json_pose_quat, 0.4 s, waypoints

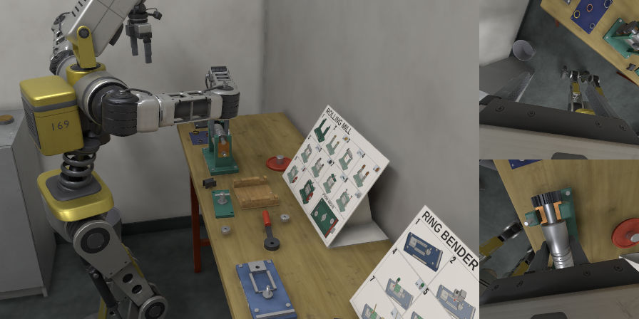R 484 44 116, 0 0 -100, 94 -34 0, 38. L 340 342 342, 0 0 -100, 0 -100 0, 110. Base. Camera -307 -1277 815, 49 74 -46, 83 -55 1
{"right": {"position": [0.484, 0.044, 0.116], "rotation": [0.002, -0.820, -0.572, 0.001], "gripper": 0.038}, "left": {"position": [0.340, 0.342, 0.342], "rotation": [0.001, 1.000, 0.001, -0.001], "gripper": 0.110}, "base": [0.000, 0.000, 0.000]}

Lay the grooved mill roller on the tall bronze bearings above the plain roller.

{"right": {"position": [0.483, 0.044, 0.116], "gripper": 0.050}, "left": {"position": [0.339, 0.342, 0.342]}}
